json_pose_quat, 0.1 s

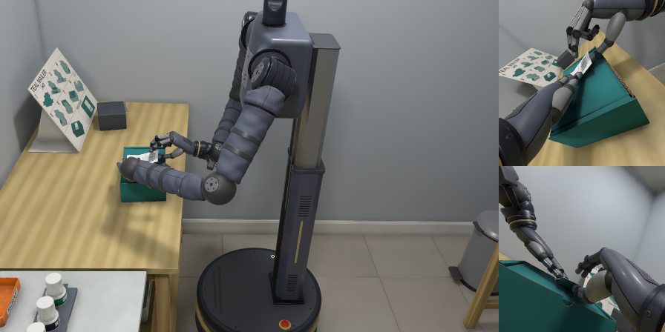R 420 -30 916, 91 7 -42, 42 1 91, 23, tips 15 26 124, 24 63 126, 6 63 125, -10 41 66, -21 40 58. L 480 62 842, 5 -24 -97, -16 96 -25, 30, tips 56 -104 75, 27 -143 97, 5 -154 101, -18 -144 98, -39 -121 88. Base. Camera 287 1528 1880, -11 -83 -54, -99 9 7
{"right": {"position": [0.420, -0.030, 0.916], "rotation": [0.361, 0.579, 0.611, 0.400], "gripper": 0.023, "thumb": [0.015, 0.026, 0.124], "index": [0.024, 0.063, 0.126], "middle": [0.006, 0.063, 0.125], "ring": [-0.010, 0.041, 0.066], "little": [-0.021, 0.040, 0.058]}, "left": {"position": [0.480, 0.062, 0.842], "rotation": [0.013, -0.082, 0.989, -0.123], "gripper": 0.030, "thumb": [0.056, -0.104, 0.075], "index": [0.027, -0.143, 0.097], "middle": [0.005, -0.154, 0.101], "ring": [-0.018, -0.144, 0.098], "little": [-0.039, -0.121, 0.088]}, "base": [0.000, 0.000, 0.000]}

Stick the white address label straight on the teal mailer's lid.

{"right": {"position": [0.410, -0.031, 0.918], "rotation": [0.361, 0.579, 0.612, 0.400], "gripper": 0.021, "thumb": [0.015, 0.028, 0.124], "ring": [-0.010, 0.040, 0.066], "little": [-0.021, 0.040, 0.059]}, "left": {"position": [0.479, 0.064, 0.838], "rotation": [0.009, -0.083, 0.990, -0.112], "gripper": 0.027, "index": [0.027, -0.143, 0.098], "middle": [0.005, -0.149, 0.107], "ring": [-0.018, -0.143, 0.099], "little": [-0.040, -0.122, 0.086]}}
